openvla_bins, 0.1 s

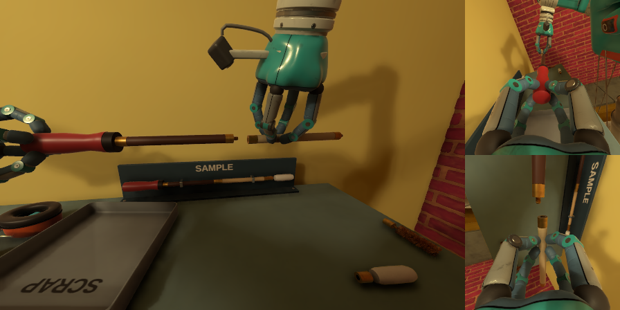R 69 -34 249, -4 78 62, 59 -49 64, 14, tips 0 -13 121, 15 0 123, 0 15 123, -14 0 122. L -260 -17 205, 99 -4 14, 12 -24 -96, 21, tips 0 14 121, 15 0 121, 0 -20 122, -18 0 122. Base. Camera 1093, 0 -97 -24

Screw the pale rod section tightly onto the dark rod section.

127 128 126 130 131 128 0 128 128 128 128 128 128 128 128 128 128 128 128 128 128 128 128 128 128 12 128 128 128 128 128 128 128 128 128 128 128 128 128 128 128
